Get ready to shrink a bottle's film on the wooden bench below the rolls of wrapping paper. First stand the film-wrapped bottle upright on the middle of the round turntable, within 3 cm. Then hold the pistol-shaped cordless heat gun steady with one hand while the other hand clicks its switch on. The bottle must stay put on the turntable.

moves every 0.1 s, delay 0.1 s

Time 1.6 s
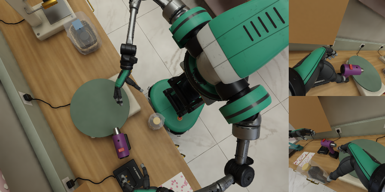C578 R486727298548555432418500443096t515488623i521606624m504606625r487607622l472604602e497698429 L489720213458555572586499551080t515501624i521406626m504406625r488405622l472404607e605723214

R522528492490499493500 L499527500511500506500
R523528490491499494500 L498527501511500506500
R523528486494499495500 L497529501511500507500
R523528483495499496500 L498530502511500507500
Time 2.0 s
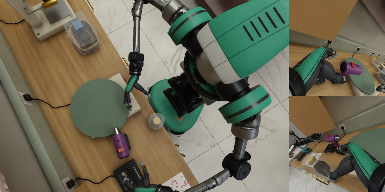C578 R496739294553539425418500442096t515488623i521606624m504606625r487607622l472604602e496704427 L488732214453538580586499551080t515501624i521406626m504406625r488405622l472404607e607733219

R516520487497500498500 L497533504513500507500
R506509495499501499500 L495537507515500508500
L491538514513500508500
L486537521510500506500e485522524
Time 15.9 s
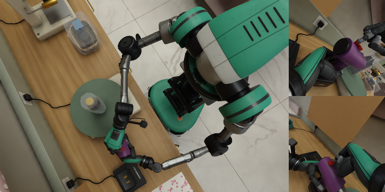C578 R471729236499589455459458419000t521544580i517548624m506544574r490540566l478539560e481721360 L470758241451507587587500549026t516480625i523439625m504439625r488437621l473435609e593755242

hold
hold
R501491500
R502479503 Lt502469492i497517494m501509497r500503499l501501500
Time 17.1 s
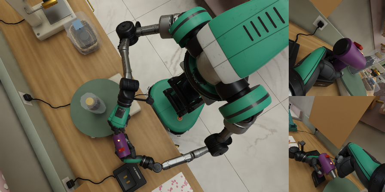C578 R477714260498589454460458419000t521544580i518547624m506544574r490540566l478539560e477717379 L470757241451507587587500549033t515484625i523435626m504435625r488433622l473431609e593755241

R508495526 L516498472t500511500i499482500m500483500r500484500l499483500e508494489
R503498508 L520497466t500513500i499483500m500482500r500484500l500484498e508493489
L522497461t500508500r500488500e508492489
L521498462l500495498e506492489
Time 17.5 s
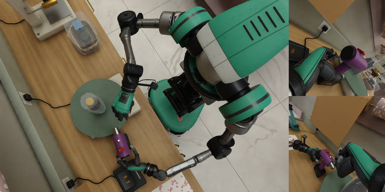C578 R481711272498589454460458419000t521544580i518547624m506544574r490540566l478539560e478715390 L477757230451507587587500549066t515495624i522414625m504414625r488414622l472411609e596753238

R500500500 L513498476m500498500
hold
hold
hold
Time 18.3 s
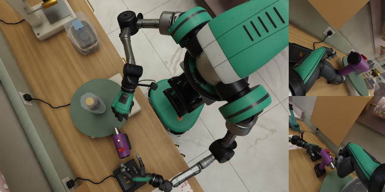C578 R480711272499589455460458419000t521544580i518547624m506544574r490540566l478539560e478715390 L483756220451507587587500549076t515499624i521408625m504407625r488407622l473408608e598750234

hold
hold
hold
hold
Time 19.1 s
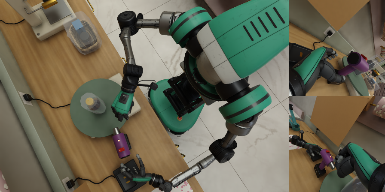C578 R481711272499589455460458419000t521544580i518547624m506544574r490540566l478539560e478715390 L483756220451507587587500549076t515499624i521408625m504407625r488407622l473408608e598750234

hold
hold
hold
hold
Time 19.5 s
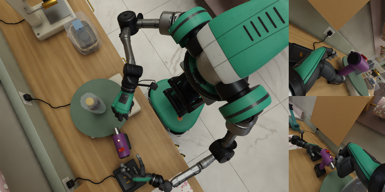C578 R480711272499589455460458419000t521544580i518547624m506544574r490540566l478539560e478715390 L482756220451507587587500549076t515499624i521408625m504407625r488407622l473408608e598750234

done
